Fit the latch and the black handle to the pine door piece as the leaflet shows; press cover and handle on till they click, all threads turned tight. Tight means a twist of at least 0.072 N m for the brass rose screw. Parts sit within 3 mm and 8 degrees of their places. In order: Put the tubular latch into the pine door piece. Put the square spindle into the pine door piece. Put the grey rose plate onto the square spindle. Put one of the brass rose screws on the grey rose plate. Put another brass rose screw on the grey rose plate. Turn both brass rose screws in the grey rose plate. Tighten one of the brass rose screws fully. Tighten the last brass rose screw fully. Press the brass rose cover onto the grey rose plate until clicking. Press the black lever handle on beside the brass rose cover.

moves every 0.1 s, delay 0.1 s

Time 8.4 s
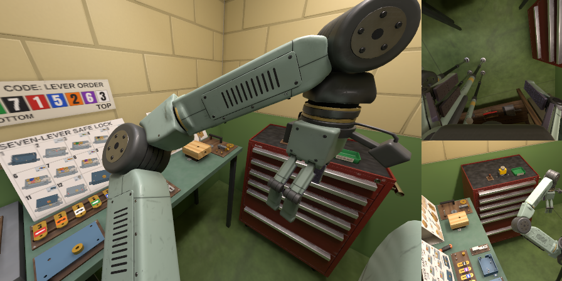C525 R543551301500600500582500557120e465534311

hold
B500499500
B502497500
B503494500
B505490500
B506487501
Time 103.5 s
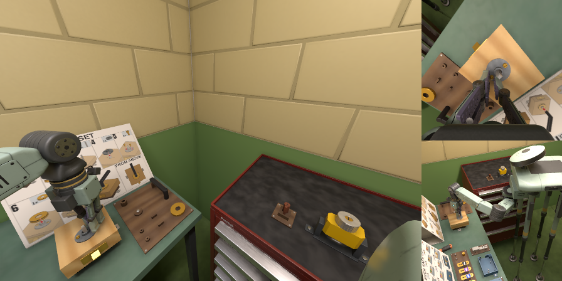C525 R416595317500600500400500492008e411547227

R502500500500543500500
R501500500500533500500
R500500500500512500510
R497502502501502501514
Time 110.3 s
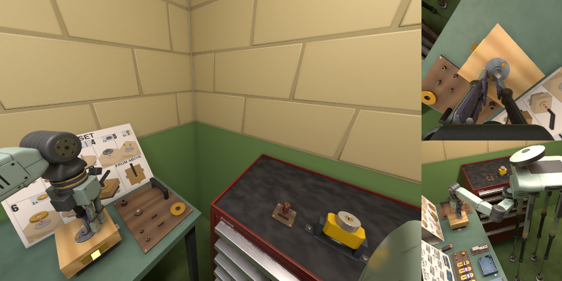C525 R415595317500600500400500491016e410547228

hold
R500500501
hold
hold
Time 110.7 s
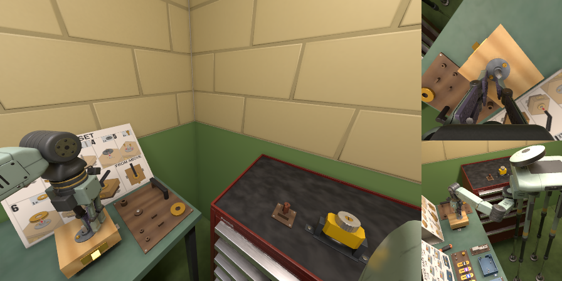C525 R415595317500600500400500491016e410547228

hold
R501500499
hold
hold
R500500500500500500484
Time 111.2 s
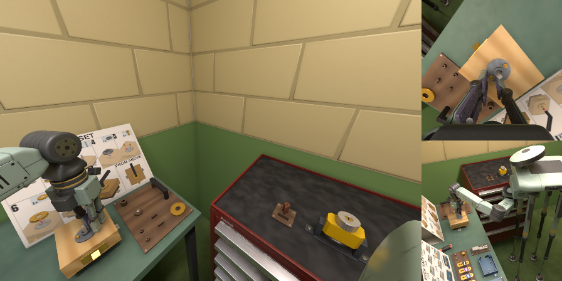C525 R416595317500600500400500491016e410547227

hold
hold
hold
hold
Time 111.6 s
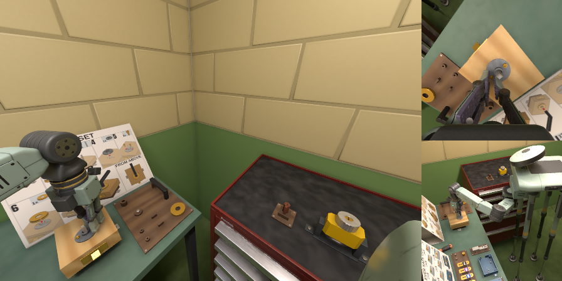C525 R416595317500600500400500491008e411547227

hold
hold
hold
R502500500500525500500
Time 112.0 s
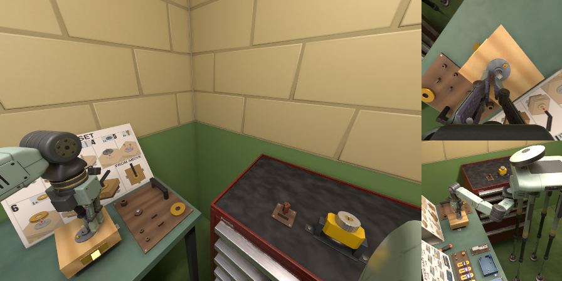C525 R416595317500600500400500491007e411547228

R503500500500546500500
R502501500500534499500
hold
R498502501500502500500
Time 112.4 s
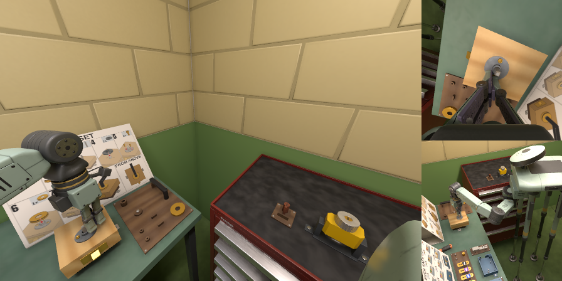C525 R417595317500600500406500535000e408552229

hold
hold
R500501500500500500500
hold
hold
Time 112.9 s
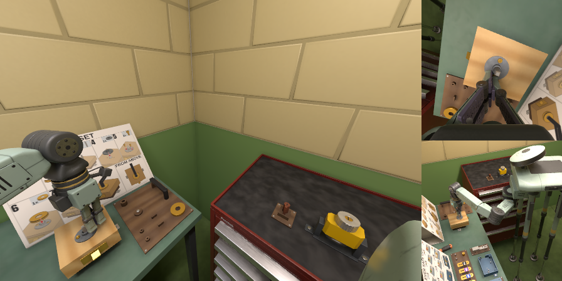C525 R417595317500600500406501535000e408552229

hold
hold
R498501501
R496502501
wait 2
R500501500500500500500
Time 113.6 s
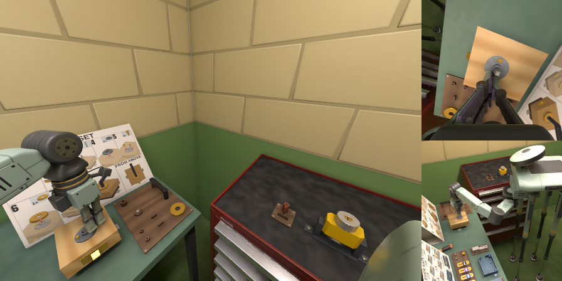C525 R417595317501600499406501535000e408552229

hold
hold
R499501500
R500500500
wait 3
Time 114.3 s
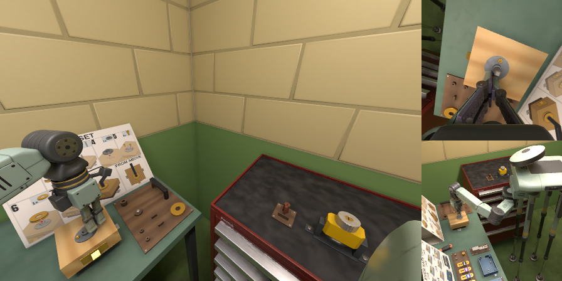C525 R417595317501600499406501535000e408552229

R500500500500500500516
R498501501
R497502501501500501500
R497502501
hold
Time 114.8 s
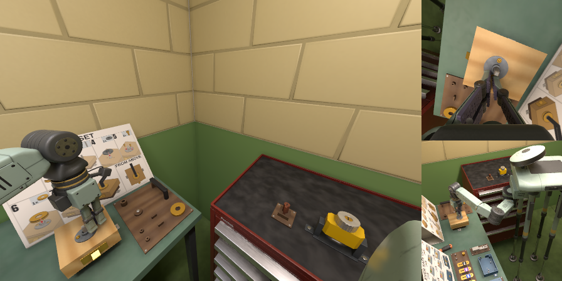C525 R417595317500600500407500535011e408552229

hold
R500501500500497500500
R499502500500486500500
R498502500500476500500
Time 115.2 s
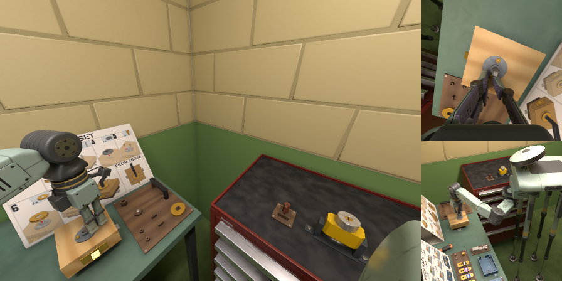C525 R416595317500600500405500531014e408551228

R498502500499471500500
R499503500499473500500
R499503499500483500500
hold
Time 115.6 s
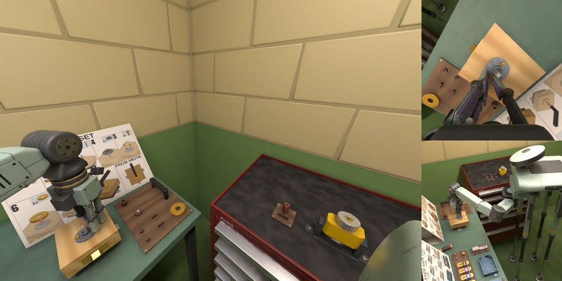C525 R416595317500600500400500497014e410548228

hold
hold
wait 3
R501502499500499499483
hold
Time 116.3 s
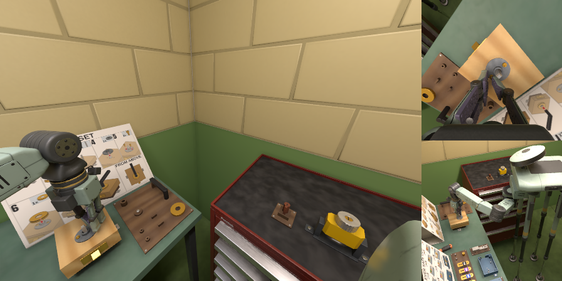C525 R416595317500600500400500491013e410547227

hold
R500503500
hold
hold
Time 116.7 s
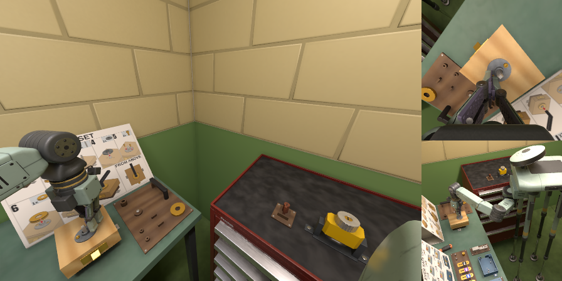C525 R416595317500600500400500491000e410547227

hold
hold
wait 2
R499501500500500501514
R499498500
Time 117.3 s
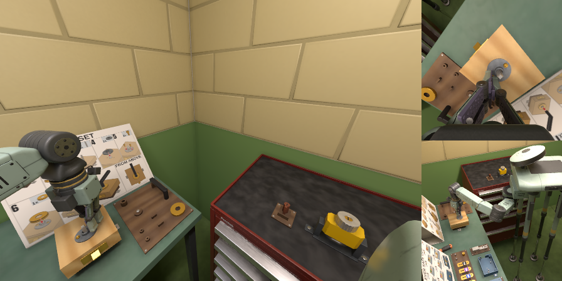C525 R416595317500600500400500491002e410547228

R499498500
hold
R500499500
R500499500500500500496
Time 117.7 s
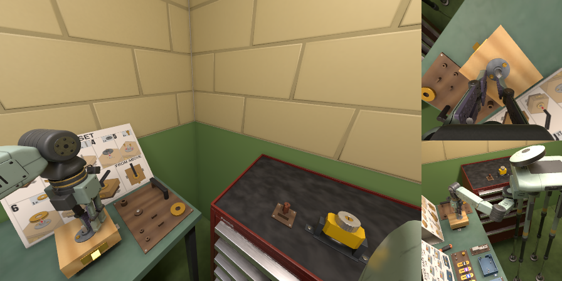C525 R416594317500600500400500491020e411547227

R500501500
R500503500
R500504500
R500504500
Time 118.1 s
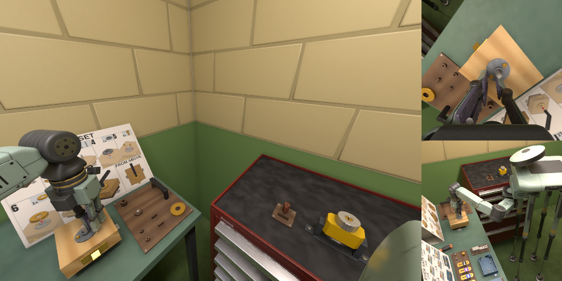C525 R416595317500600500400500491016e410547227

hold
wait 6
R500501500500500500492
R500501500500500500492
R500501500500500500492
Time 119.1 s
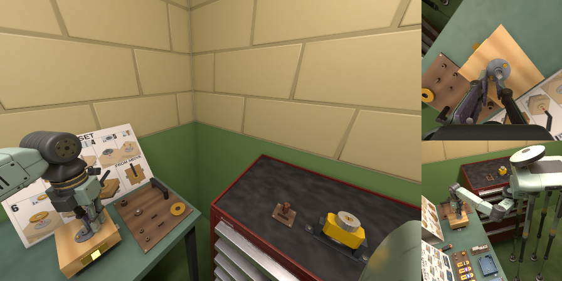C525 R416595317500600500400500491011e410547227

R500501500500500500489
hold
hold
hold
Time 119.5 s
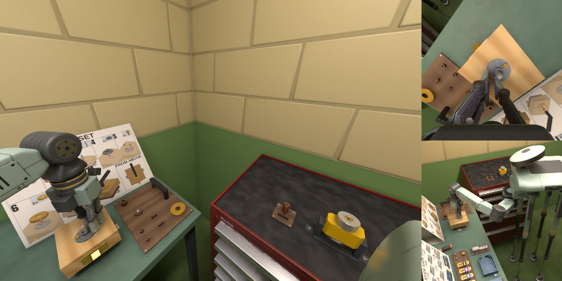C525 R416595317500600500400500491008e410547227

hold
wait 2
R501501500500525500500
R502501500500546500500
R502501500500535500500
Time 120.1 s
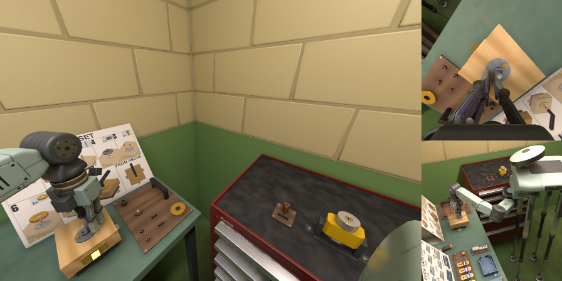C525 R416595317500600500401499515008e408551228

hold
R500501500500503500500
hold
hold
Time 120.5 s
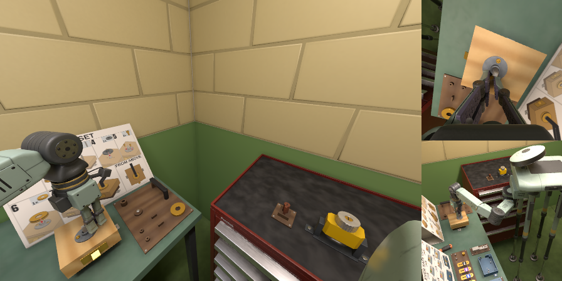C525 R416595317500600500406499535008e408553228

R500501500500500500510
R500501500500500500506
hold
hold
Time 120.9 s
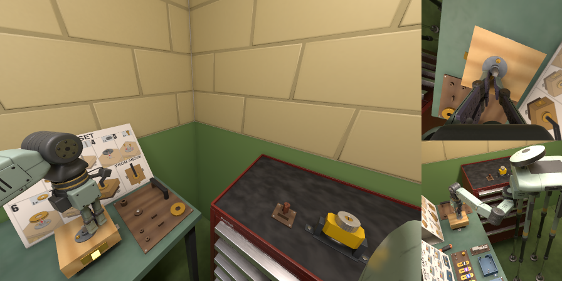C525 R416595317500600500406499535013e408553229

R500501500500498500500
R499501500500487499500
R499501500500476499500
R499501500500471500500
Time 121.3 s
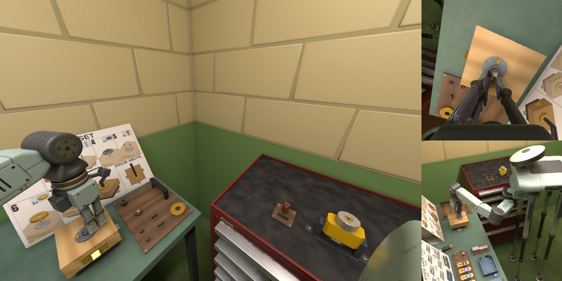C525 R416595317500600500404500528013e408552228

R499501500500472500500
R499501500500483500500
R500501500500494500500
R500501500
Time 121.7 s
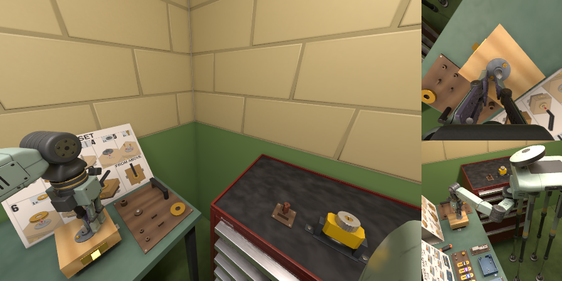C525 R416595317500600500400500492014e410547228

hold
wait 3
R500501500500500500493
R500501500500500500493
R500501500500500500493
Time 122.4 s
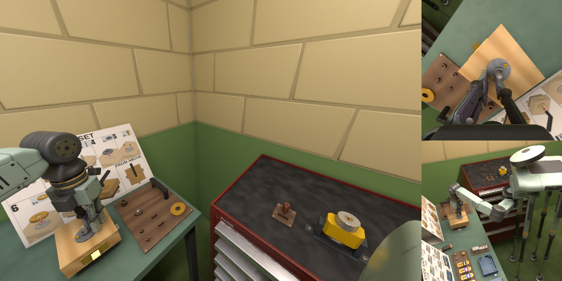C525 R416595317500600500400500491013e410547228

R500500500500500500491
hold
hold
R501500500500514500500
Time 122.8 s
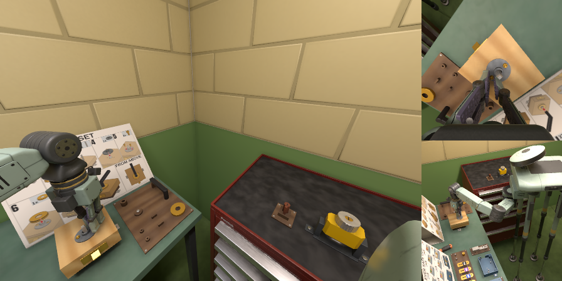C525 R416595317500600500400500491008e410547227

R502500500500537500500
R502500500500540500500
R501500500500522500500
hold
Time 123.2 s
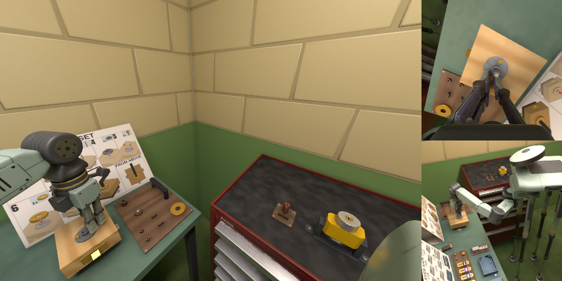C525 R416595317500600500406500534008e408553229

hold
R500500500500500500510
R500500500500500500506
hold
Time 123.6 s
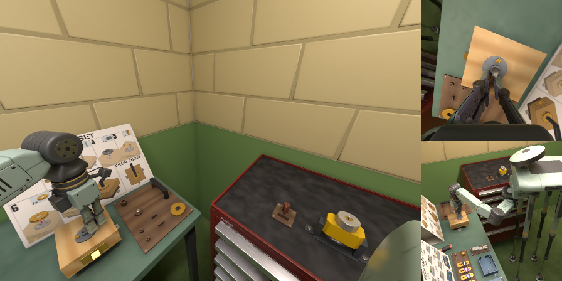C525 R416595317500600500407500535008e408553229

hold
R500501500500498500500
R499501500500487500500
R499501500500476500500
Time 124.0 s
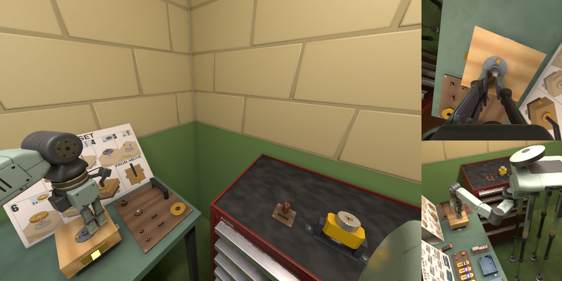C525 R416595317500600500405500532013e408552228

R499501500500471500500
R498501501500473500500
R499501501500483499500
R500501500500493500486
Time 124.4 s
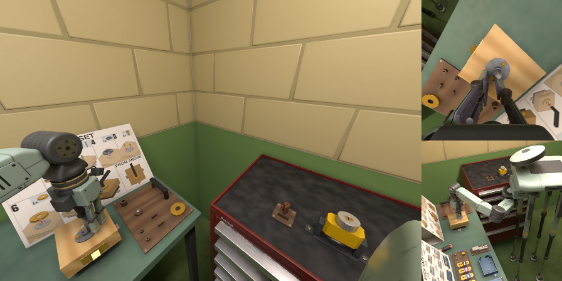C525 R416595317500600500400500494014e410548228

R500501500500499500500
hold
hold
R500500500
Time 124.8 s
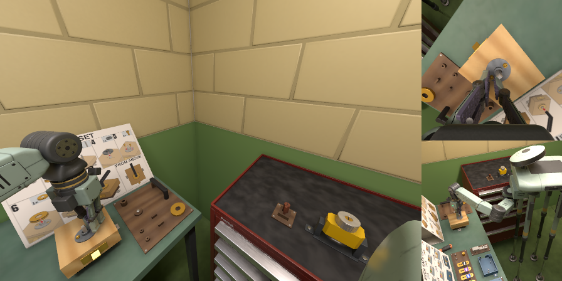C525 R416595317500600500400500491008e410548228

hold
R500500500500504500500
R501500500500525500500
R502500499500543500500
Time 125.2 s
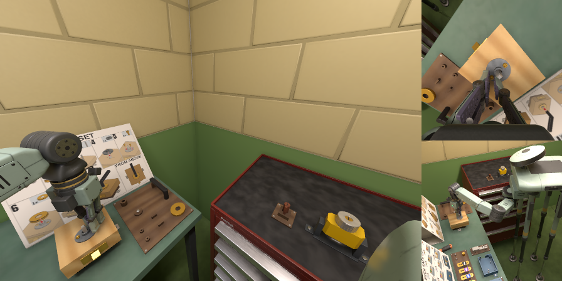C525 R416595317500600500400500498008e409549228

R502500499500533500500
R501500500500513500500
R500500500
hold
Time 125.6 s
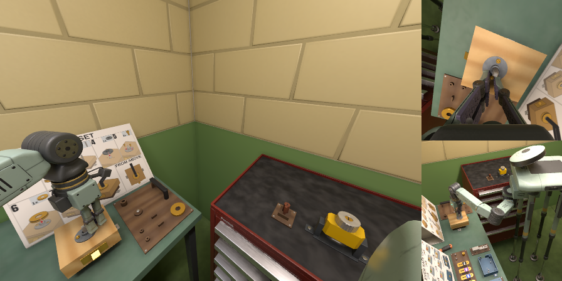C525 R416595317500600500406500535008e408553229

hold
R500500500500500500510
R500500500500500500507
hold
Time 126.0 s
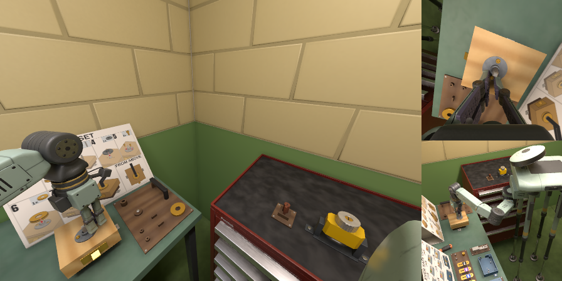C525 R416595317500600500407500536011e408553229

hold
R500500500500500500521
R500498500
R500496500
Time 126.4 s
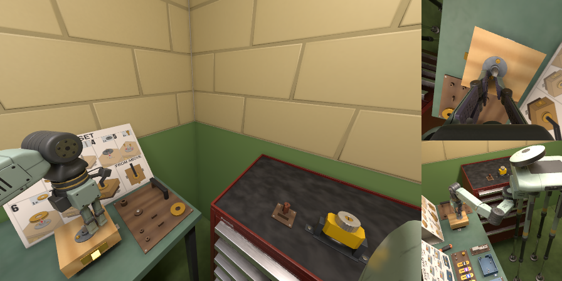C525 R416595317500600500407500536017e408553229

R500496500
R496497496500510500500
R489499487500527500500
R483500480500539500480e500509481
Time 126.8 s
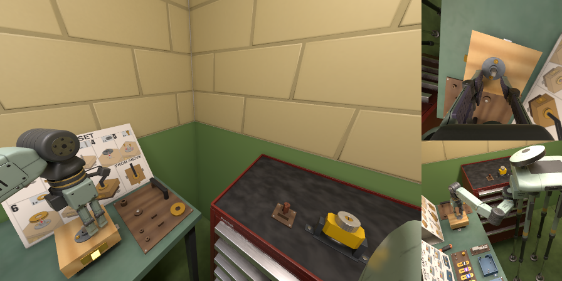C525 R414594314500600500415500553036e407555227

R482500479500544500500e502506479
R487502484500535500500e501507486
R493506492500518500500
R499506499
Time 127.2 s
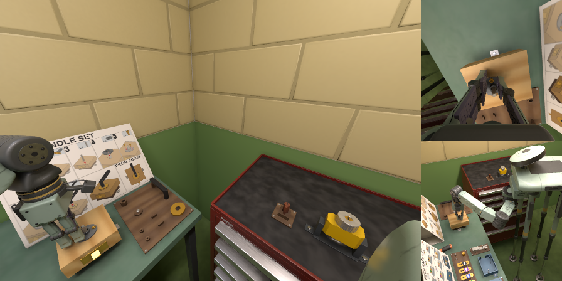C525 R409595308500600501449499586015e408558220

hold
hold
R500501500
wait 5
R499501500500500500492
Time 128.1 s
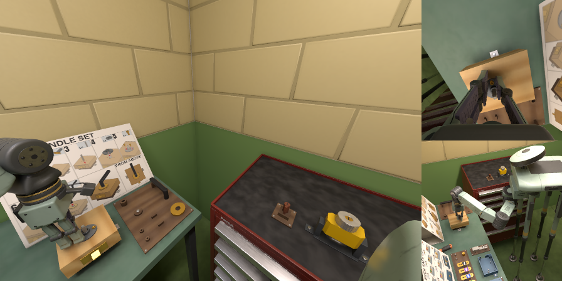C525 R409595308500600500449500586015e408558220

R499501500500500500492
R500501500500500500485
hold
hold
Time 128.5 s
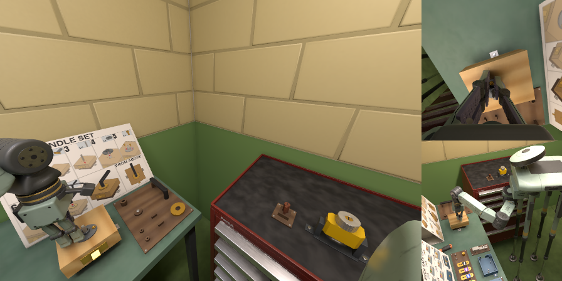C525 R409595308500600500449500586008e408558220

hold
R500500500499504500500e501496500
R500500502499525500500e502493501
R499500502500543500500
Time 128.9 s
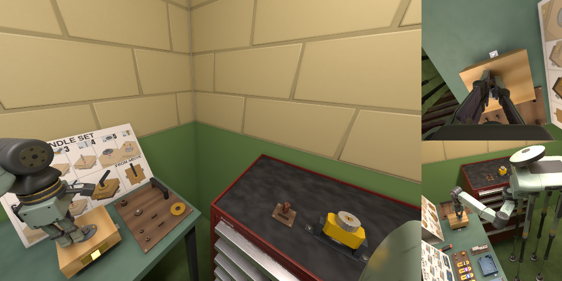C525 R408595308500600500463500593008e408556221

R499500502500532500500
hold
R500500500
R500500500501500500500
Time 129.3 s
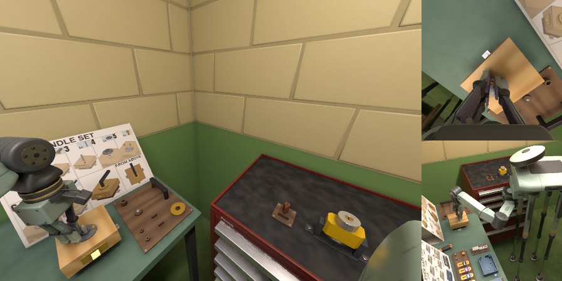C525 R408595308500600500491500600007e407559222

hold
hold
R500500500500500500510
R500500500500500500506
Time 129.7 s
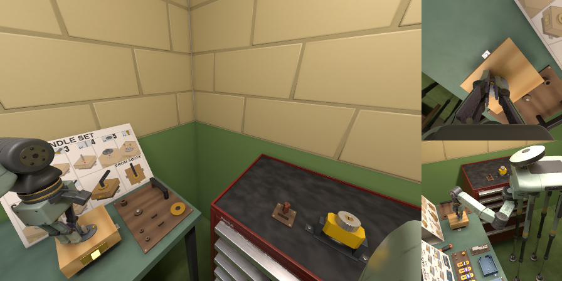C525 R408595308500600500491500600007e407559221

hold
hold
R500501500500493500500
R500501499500481500500
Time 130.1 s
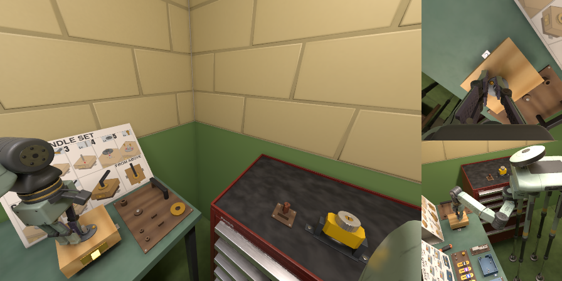C525 R408595308500600500487500599014e407558221

R500501498500473500500
R501501499500471500500e506486495
R501501499500477500500
R500501500500489500500
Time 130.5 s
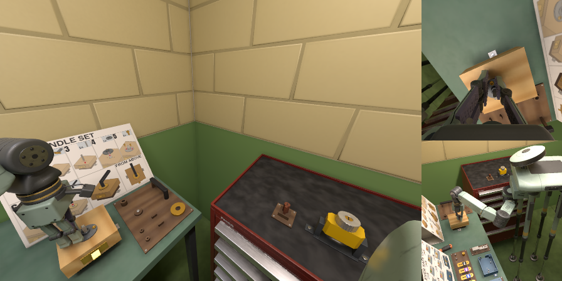C525 R408595308500600500451500587014e409554219

R500501500500497500486
hold
hold
hold
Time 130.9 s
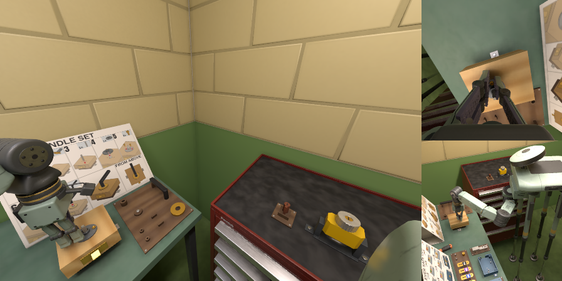C525 R408595308500600500448500585008e410553219

hold
hold
R500500501500514500500
R500500502500538500500
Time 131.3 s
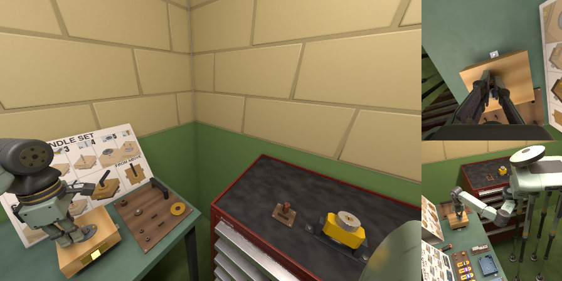C525 R408595308500600500455500589008e409554219

R500500502500541500500
R500500501500521500500
R500500500500506500500
hold
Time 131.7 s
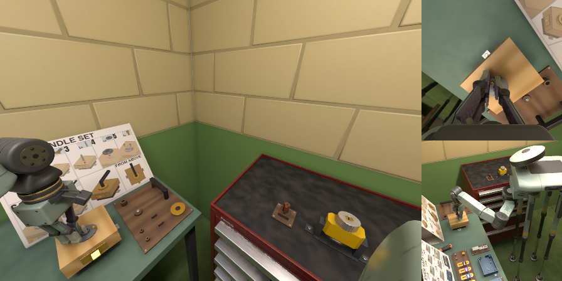C525 R408595308500600500491500600007e407559221

hold
R500500500500500500510
R500500500500500500506
hold
hold
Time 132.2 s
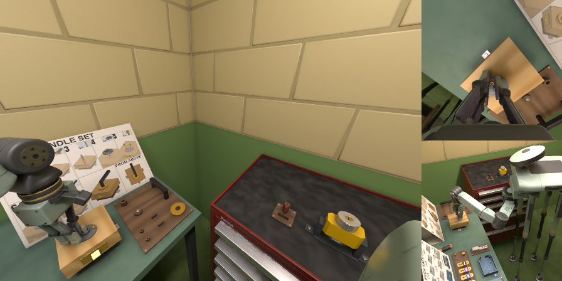C525 R408595308500600500491500600013e407559221

R500501500500493500500
R500501499500481500500
R500501498500473500500
R501501499500471500500
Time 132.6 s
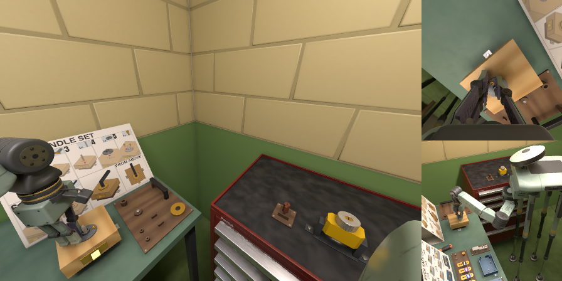C525 R408595308500600500473500596014e408556220

R501501500500477500500
R500501500500489500500
R500501500500497500486
hold
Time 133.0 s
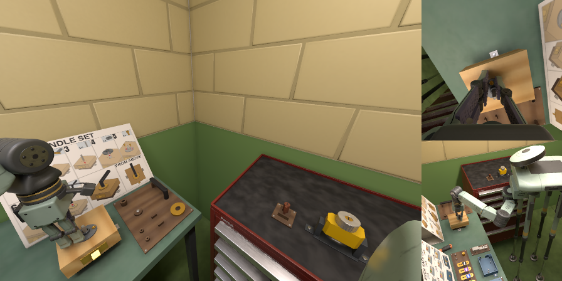C525 R409595308500600500449500586013e409554219

hold
hold
hold
hold
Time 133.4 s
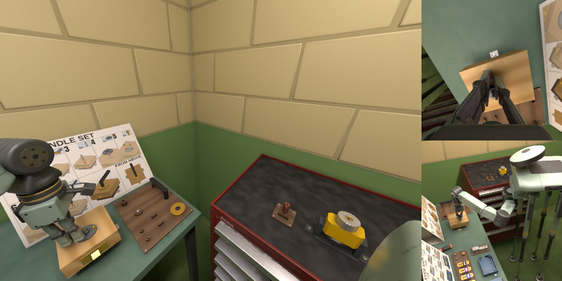C525 R409595308500600500448500586008e409554219

R500500500500514500500
R499500502500537500500e495510505
R499500502499540500500e497505504
R500500501500522500500
